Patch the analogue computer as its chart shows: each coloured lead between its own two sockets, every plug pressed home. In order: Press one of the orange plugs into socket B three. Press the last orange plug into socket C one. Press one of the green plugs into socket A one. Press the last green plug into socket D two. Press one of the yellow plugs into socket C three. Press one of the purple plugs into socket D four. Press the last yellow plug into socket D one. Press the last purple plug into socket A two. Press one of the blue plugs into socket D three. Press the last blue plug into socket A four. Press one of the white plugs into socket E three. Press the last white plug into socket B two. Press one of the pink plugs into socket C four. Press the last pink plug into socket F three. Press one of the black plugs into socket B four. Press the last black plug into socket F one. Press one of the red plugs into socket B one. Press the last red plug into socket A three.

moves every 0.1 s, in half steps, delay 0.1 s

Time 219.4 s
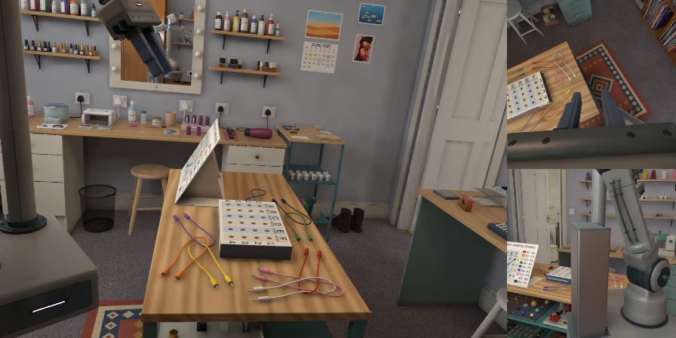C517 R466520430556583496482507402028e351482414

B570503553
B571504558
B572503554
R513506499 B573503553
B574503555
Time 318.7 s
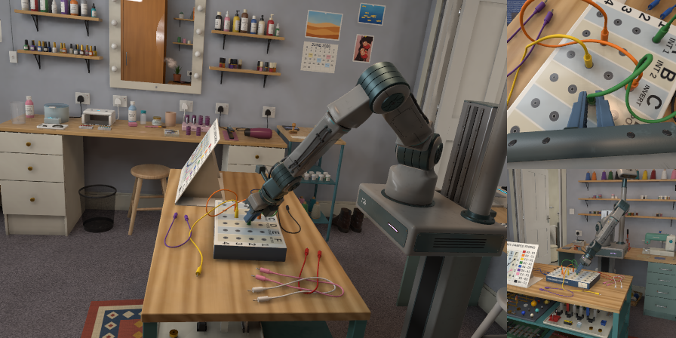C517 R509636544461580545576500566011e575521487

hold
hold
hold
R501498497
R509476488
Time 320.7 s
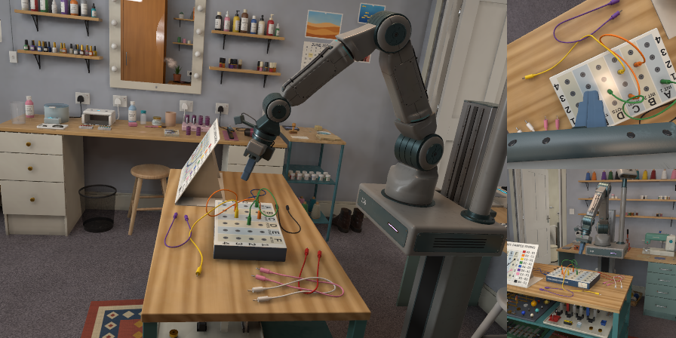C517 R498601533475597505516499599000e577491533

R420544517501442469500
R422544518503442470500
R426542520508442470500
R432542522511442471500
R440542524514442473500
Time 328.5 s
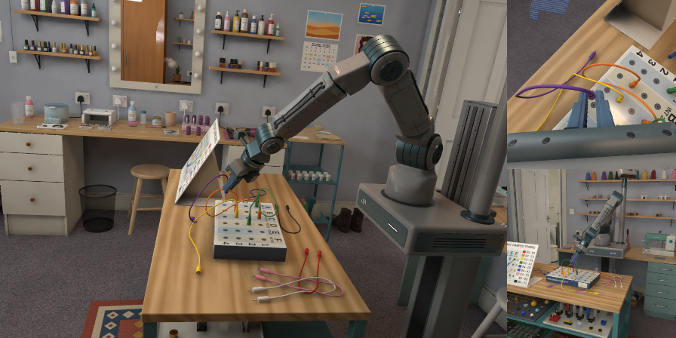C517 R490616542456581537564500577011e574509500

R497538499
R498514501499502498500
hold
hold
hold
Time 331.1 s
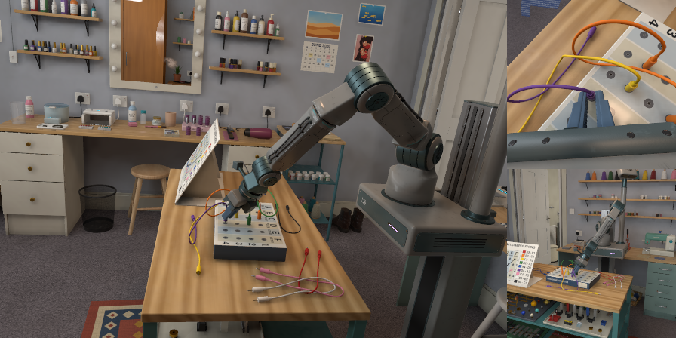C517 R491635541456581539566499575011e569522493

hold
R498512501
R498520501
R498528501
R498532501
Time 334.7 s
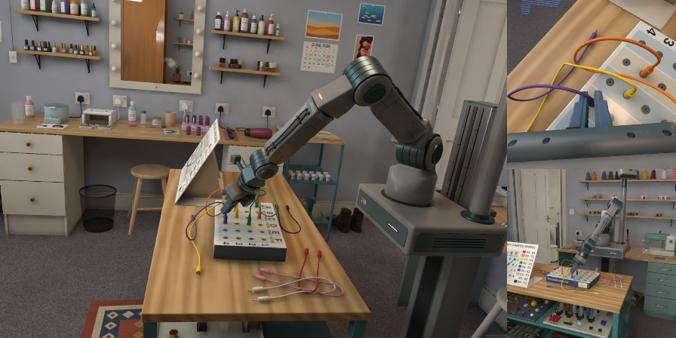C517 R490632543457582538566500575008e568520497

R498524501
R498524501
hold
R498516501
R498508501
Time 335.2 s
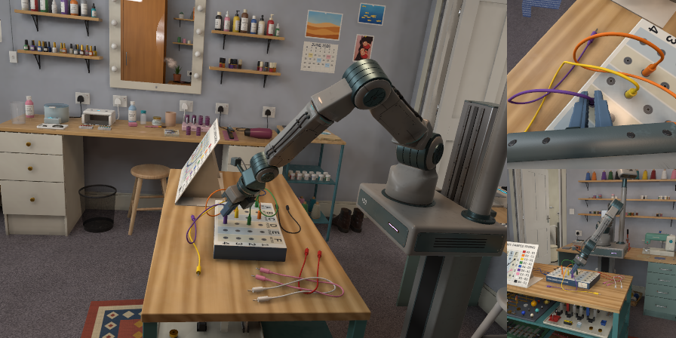C517 R490632543456581538566500575008e568520496

hold
hold
R498508501499500498513
hold
hold
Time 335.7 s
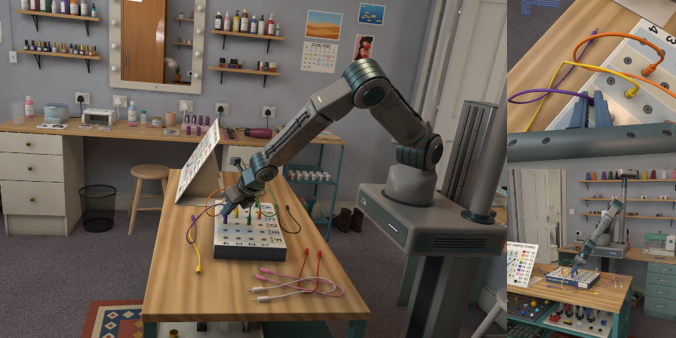C517 R490632543457582538566500575020e567520497

R496504500
R499498498
R508478490
R519454482
R528434472
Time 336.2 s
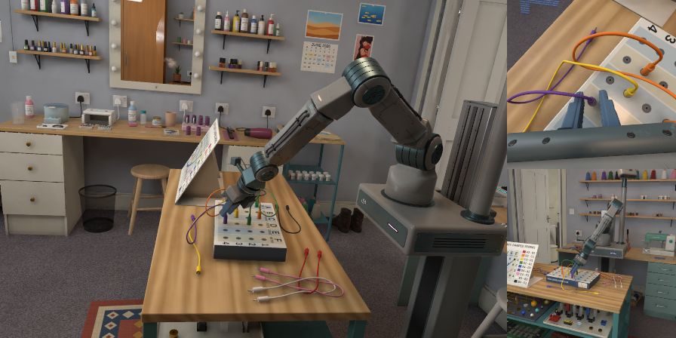C517 R491629542457582538566500575021e571516496

R533424469
R535418468
R535414468502500499488
R533408465500502496500
R523408461496508493500
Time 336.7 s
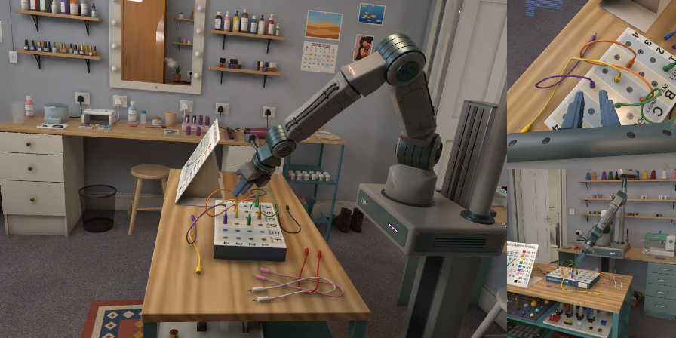C517 R501607533457582538566500575008e590499496

R490432455485520486500
R453468448474532476500
R426514446469534472500
R417550442469534474500
R417570442466532478500
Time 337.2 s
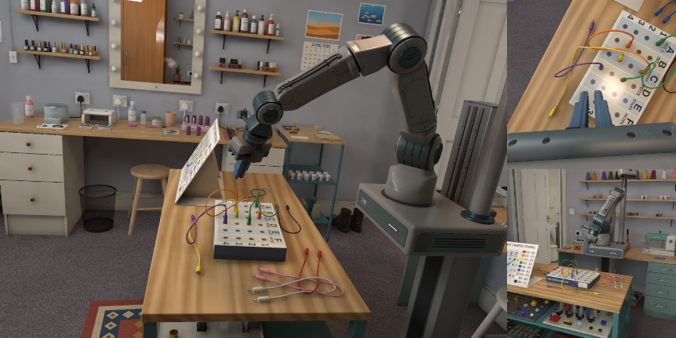C517 R493597520480594528581500559008e577503503

R421580444466532481500
R433588449461536481500
R451594448456538484500
R476596451452540486500
R498594457452540489530
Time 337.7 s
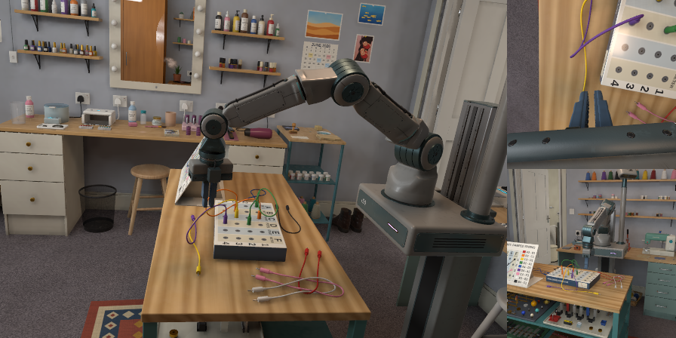C517 R478618505501600497596500529008e554526512

R507588461454538492500
R508580463456536496500
R497562467462530499500
R487540473473522502500
R486522485487514501500
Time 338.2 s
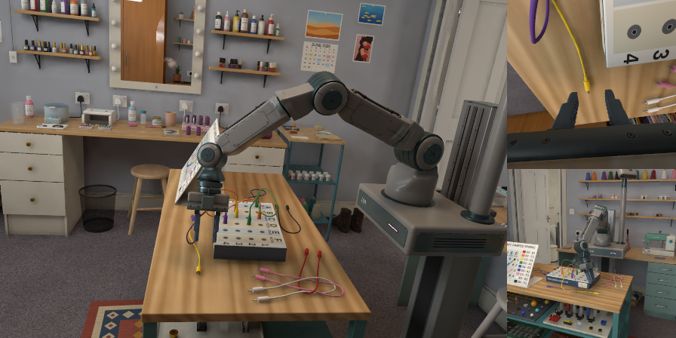C517 R479637496499592460600500498038e548531522

hold
hold
hold
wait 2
R496506498
hold
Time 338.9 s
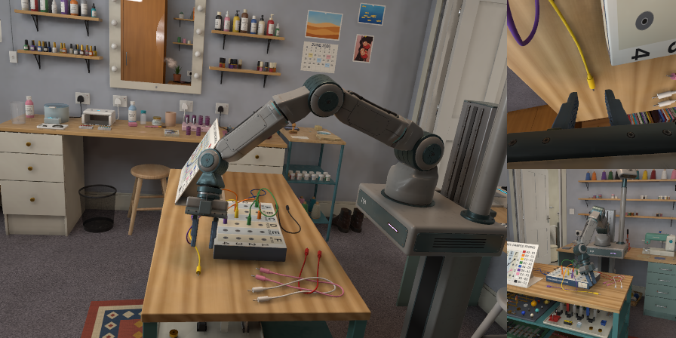C517 R478638494497590457600500494038e547532522

hold
hold
R495530487497488499490
R492554475497478499500
R493564476499482498500
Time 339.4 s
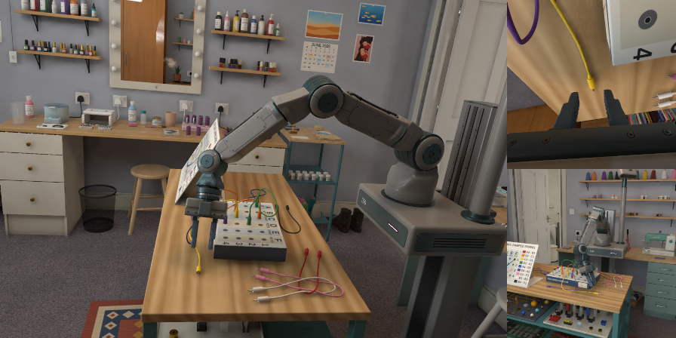C517 R478640493498590456600500497028e546535523

R495552484500490500500
R497538495500494500500
R495528499500498500500
R496518500
hold
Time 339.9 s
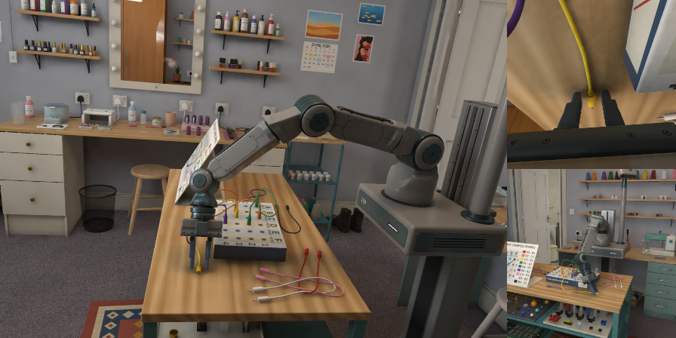C517 R477652490504590456600500508028e543547522

R496508500500500500472
hold
hold
hold
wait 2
R494478497
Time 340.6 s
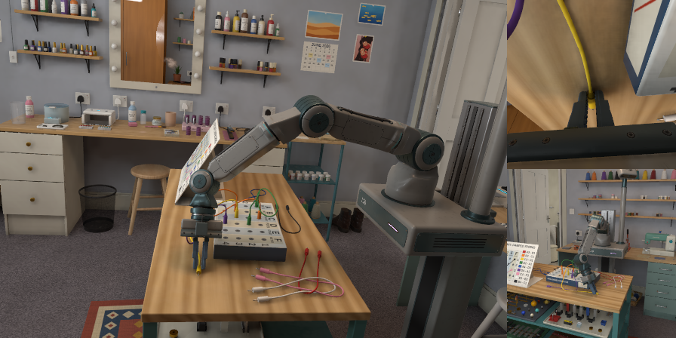C517 R477652490504590456600500508011e543547522

R494444494
R493416492
R491408493502500499500
R479410501512498500500
R468420512522496501500
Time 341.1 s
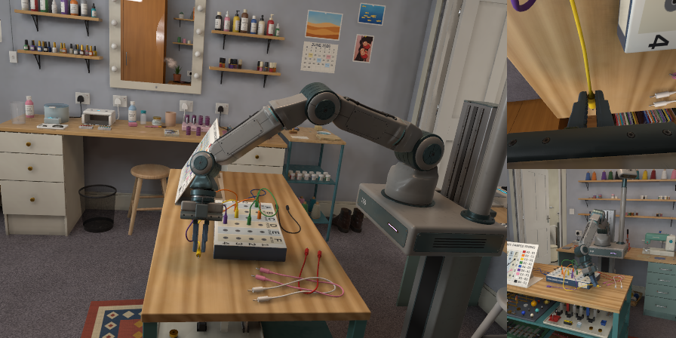C517 R476633488503590457600500508011e547534520

R447452531534492503500
R433480551542490505500
R451466563541490506500
R484430567535492505500
R506406569531494505500
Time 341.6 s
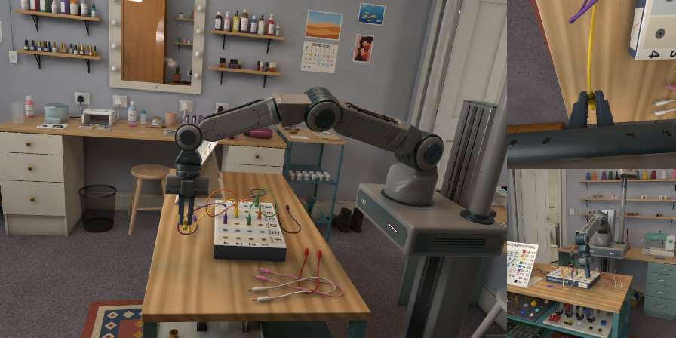C517 R465619500502599488599500515011e547537516

R513408569528494504500
R521414571530494503500
R536422576531494505500e566406470
R559448577535492508500
R582476577536492506500
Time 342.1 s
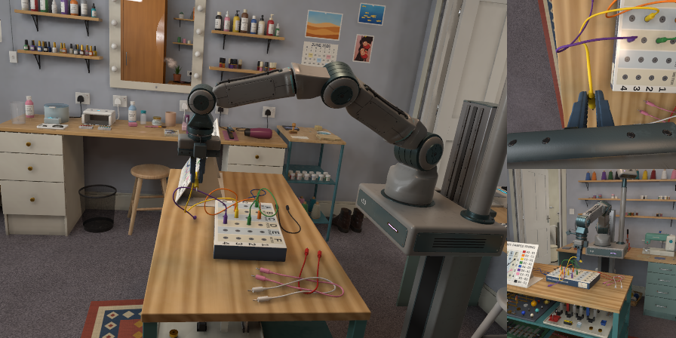C517 R472595520496599515598501521011e560517511

R597508570534492506500
R603528565532494507500
R604540559530494508500
R605544557527494507500
R600552555527494507500
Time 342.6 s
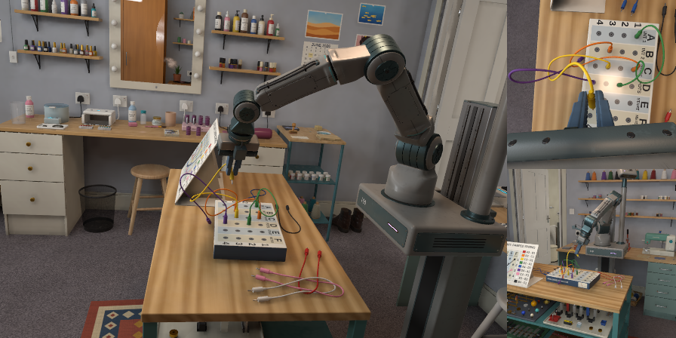C517 R498598537487589543596501528011e582503499

R589562550526494505500
R568572537521496504500
R546580524514498504500
R524576514508498502500
R508564505505498501500
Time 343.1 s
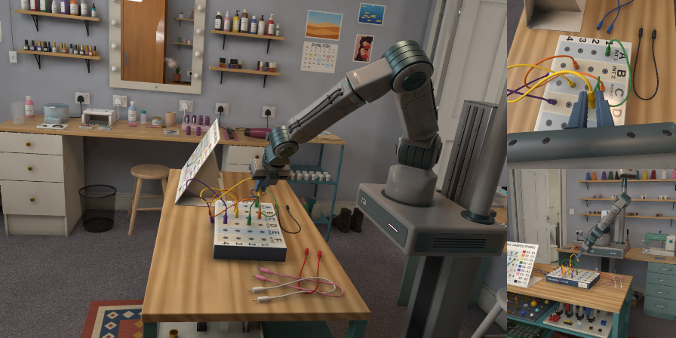C517 R517615548480579558595500532011e586512486

R501540502
hold
hold
hold
hold
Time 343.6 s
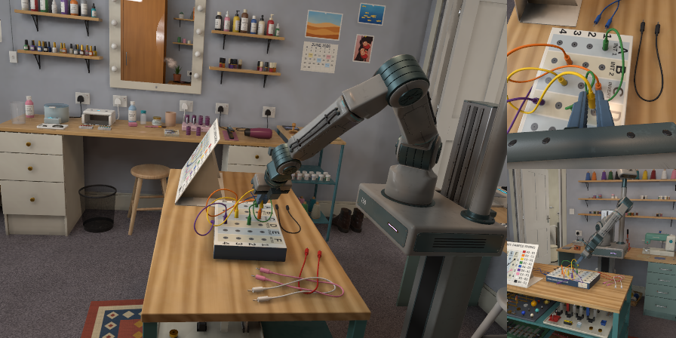C517 R518621548479578559595500532011e584516484

hold
hold
hold
R496518498
R498534497503500501500
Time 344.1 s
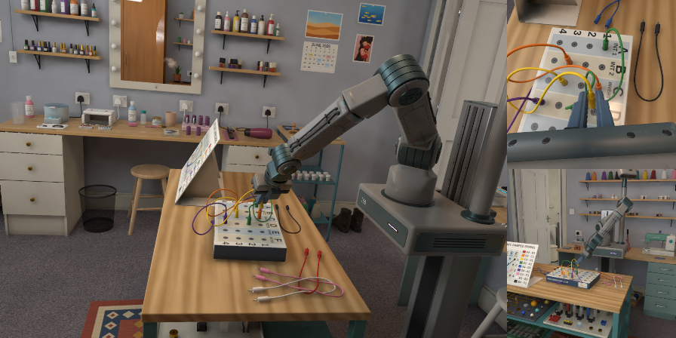C517 R518622548479578559595500532011e584516483

R498538497
R498534497502500499500
R497528499
R497522499
R497516499
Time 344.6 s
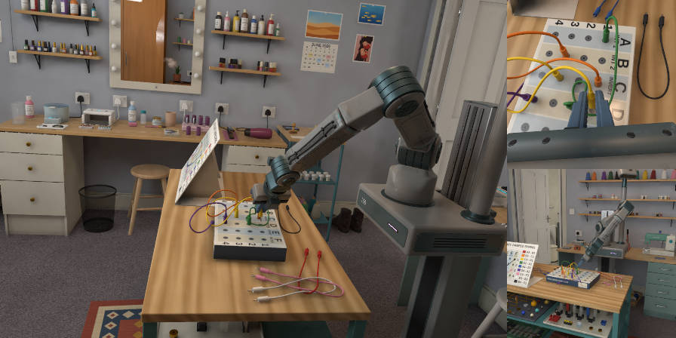C517 R518630548480577560595500532011e582523480

R497514499
R496514500
R497512499
R497510499
R499508498
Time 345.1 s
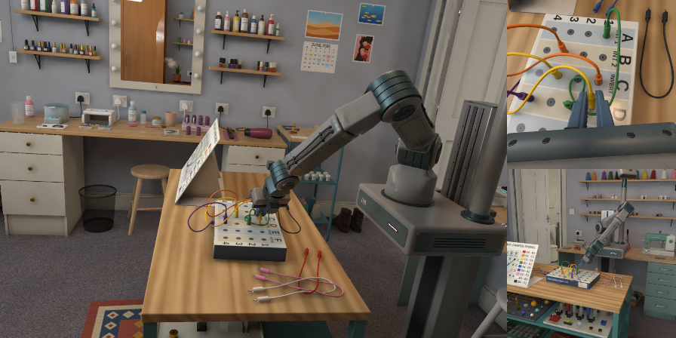C517 R518632548480577560595500532011e581525480

R499506494
R500504488
R503504485
R502506483497500499500
R503508485489500497500
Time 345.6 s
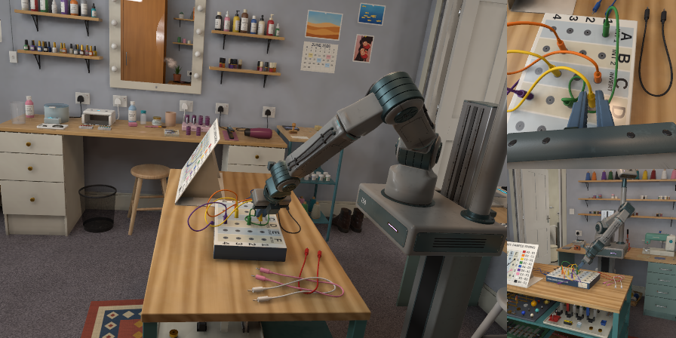C517 R518632546480577561595500532011e582525479

R500508488483500494500
R499508494494500497500
R497510495508500502500
R497508495511498503500
hold
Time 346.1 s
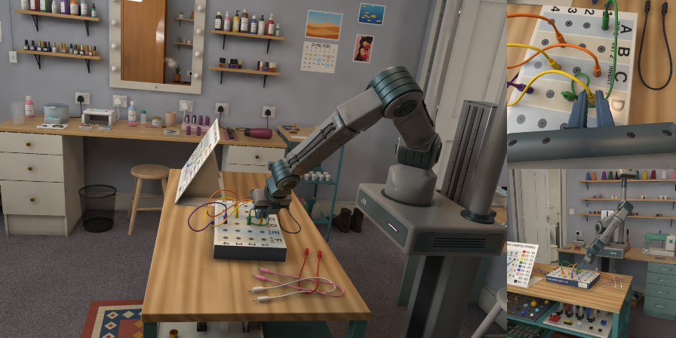C517 R519633544480578560595500532011e583525478

R496504500500500500500
hold
R497504499
R497506499
R497514499
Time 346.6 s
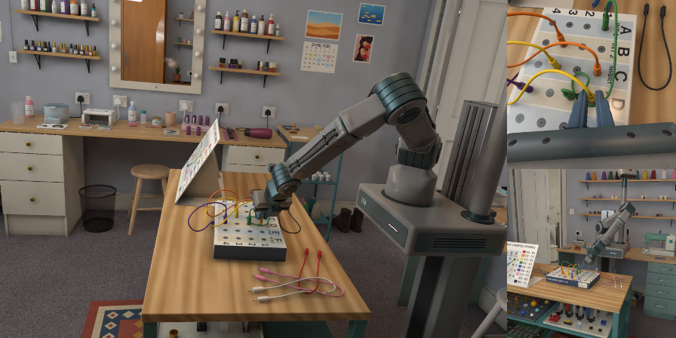C517 R519633544480577560595500532011e583526478

R497522499498500501500
R497528499
R497532499496500500500
hold
hold
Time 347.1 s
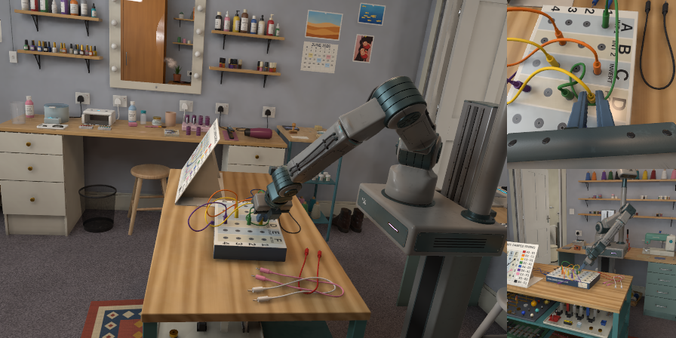C517 R519635544479577560595501532011e582528477

R497516499
R496510500
hold
R497508499
hold
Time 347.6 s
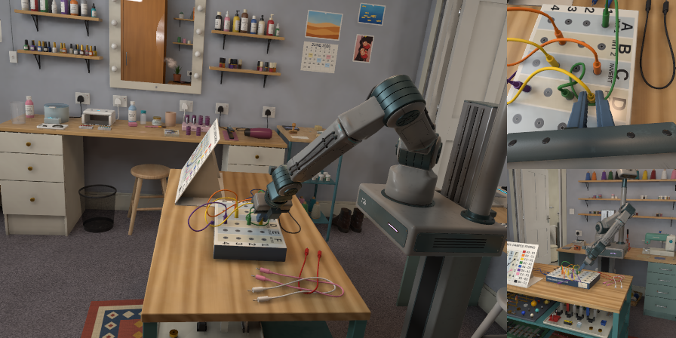C517 R519635544479578559595501532011e582527478

hold
R497508499499500498510
hold
hold
hold
hold
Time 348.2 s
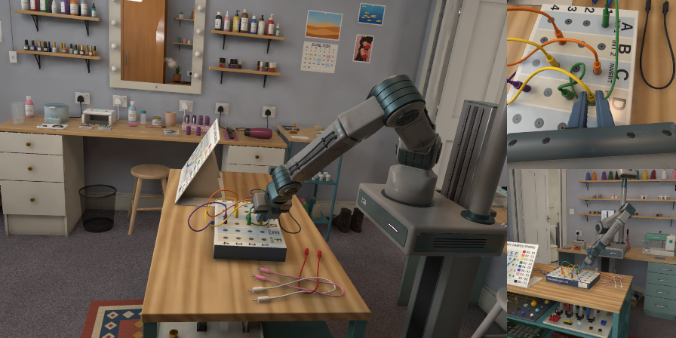C517 R519635544480578559595501532020e582527478

hold
R497490499498500501500
R499464494
R501444490
R503434489
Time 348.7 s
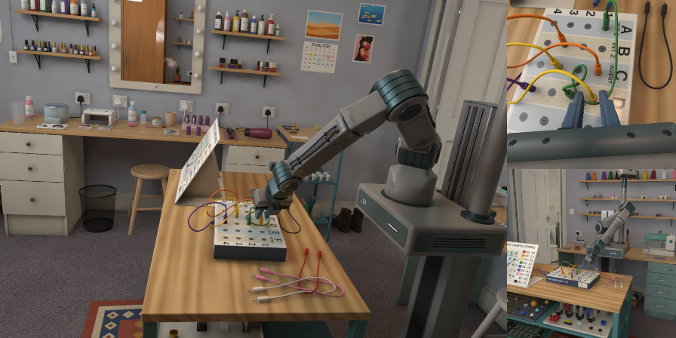C517 R519628543479578559595501532021e585521479

R504420491
R503404489
R502394487502500499479
R497390488499498498500
R480404498494488497500
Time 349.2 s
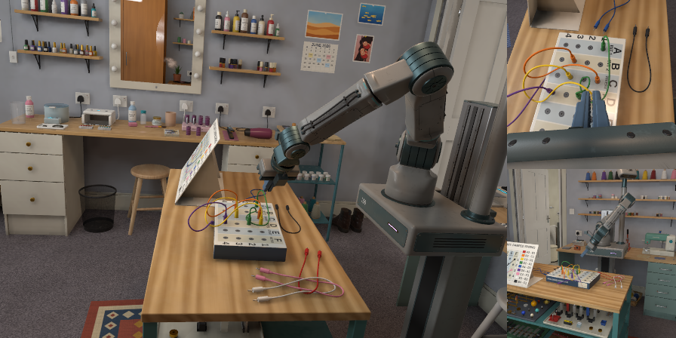C517 R520601539479579558594501533000e599504485

R455430515484472493500
R435460527477460485500
R423484531474452483500
R422496532473450481500e453464613
R427500529476452479500
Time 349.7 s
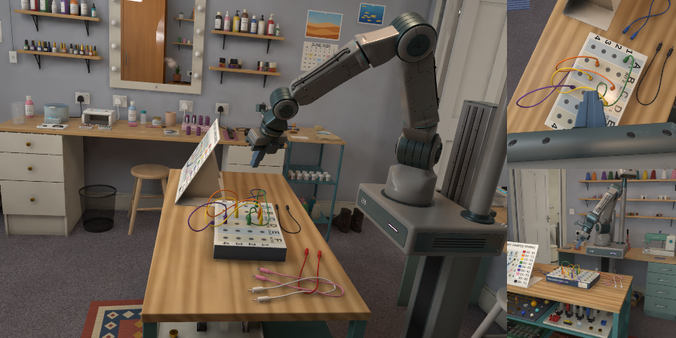C517 R505591546474591532577500564000e590489513

R428502528478452478500
R429502533480450477500
R428504535482448473500
R430506534484448470500
R428506535486448469500
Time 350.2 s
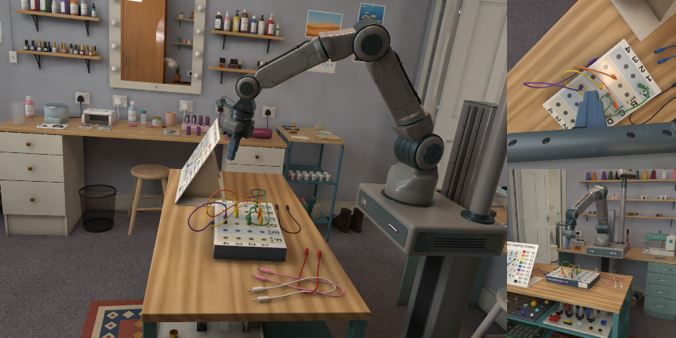C517 R487591554489599506540499592000e569497535

R430504539490450467500
R433512540492452467540
R440528535497456472540
R447540531499462475537
R459558522501472481500
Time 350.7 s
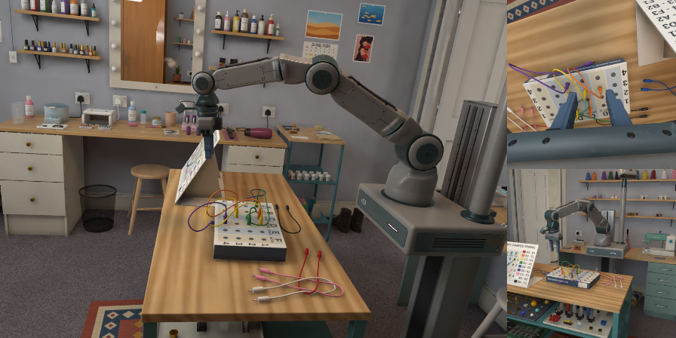C517 R471595564516599500498500600050e546527549

R470578516502480487500
R479588508502488492500
R486590504501494495500
R489580502501496497500
R491566501
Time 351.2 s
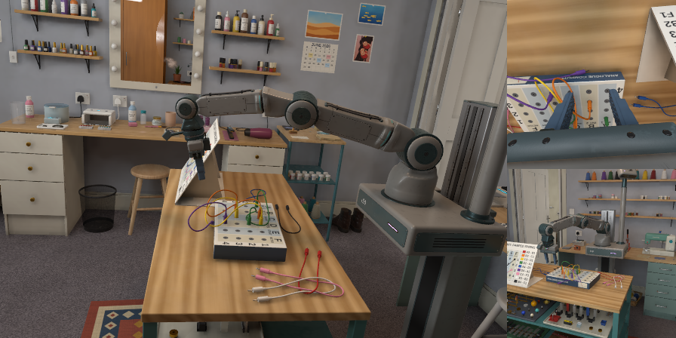C517 R468616567524597503487500599050e538550553

R491540501
R490518499
hold
hold
hold
hold
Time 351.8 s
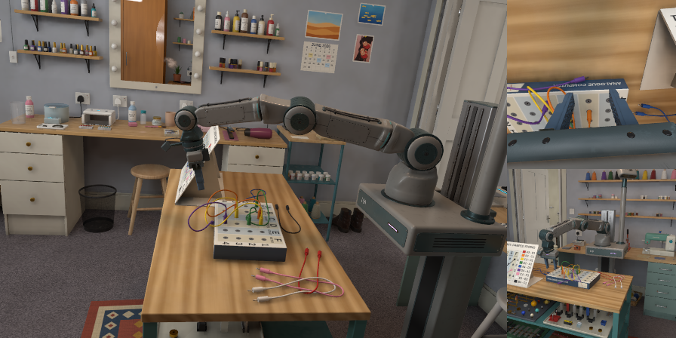C517 R468621566524597503487500599050e538552553

R491502501
R489502502
R489502502
hold
hold
R508526486499502505487
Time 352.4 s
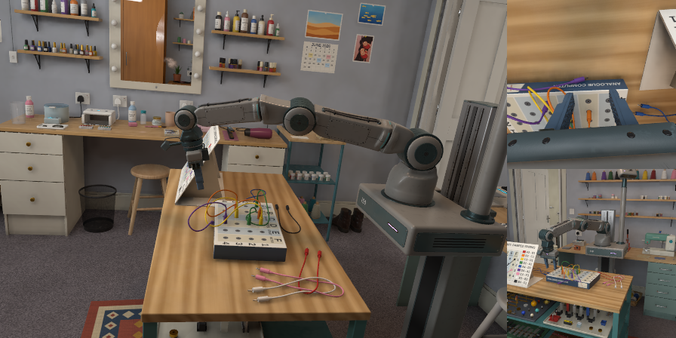C517 R468621567524597503487500599050e538553553

R523550472499506510500
R535562465498506513500
R533566469498506513500
R524564481
R513558490499502503500
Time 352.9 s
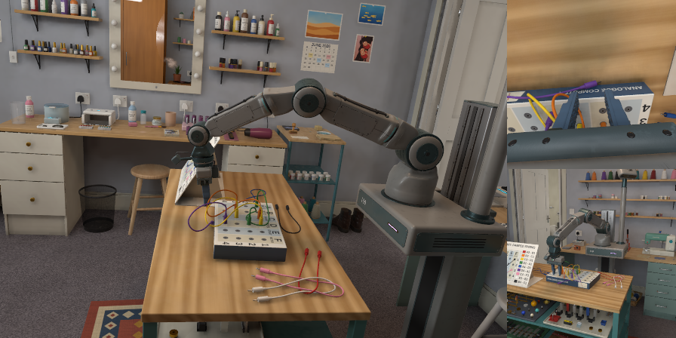C517 R476635560514599501491500600037e542537546

R508552498
R505544501
R503538501
R500536500
R498534501
